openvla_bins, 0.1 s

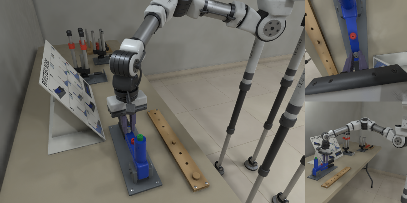R -78 86 668, -2 84 55, -90 23 -37, 15. Base. Camera 1293, 2 -84 -55

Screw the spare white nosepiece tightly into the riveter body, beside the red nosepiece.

128 128 128 128 128 128 58 128 128 128
